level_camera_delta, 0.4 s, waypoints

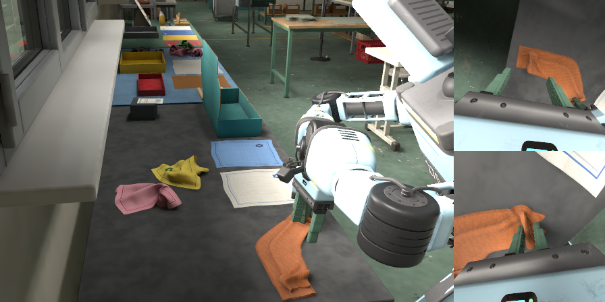R 236 695 1145, -3 100 -3, 61 4 79, 18. L 179 550 867, -13 99 -3, -25 0 97, 75. Base. Camera 710, 1 40 92, 100 -2 0

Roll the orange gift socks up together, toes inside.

R500504501500500500491 L500500500500500500500 B500500500
